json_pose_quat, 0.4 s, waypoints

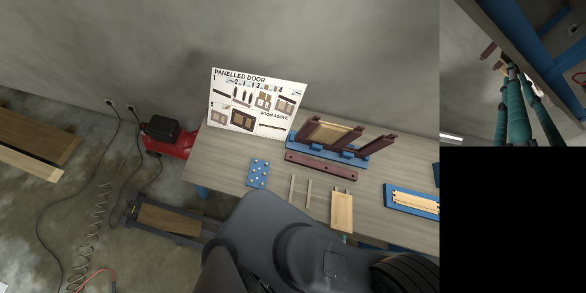R 254 -229 834, 95 32 0, 0 0 -100, 30. Base. Camera -11 203 1720, 33 23 -91, 57 -82 0
{"arm": {"position": [0.254, -0.229, 0.834], "rotation": [0.573, -0.576, 0.412, -0.412], "gripper": 0.030}, "base": [0.000, 0.000, 0.000]}

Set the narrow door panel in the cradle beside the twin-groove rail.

{"arm": {"position": [0.280, -0.225, 0.827], "rotation": [0.575, -0.576, 0.411, -0.411]}}
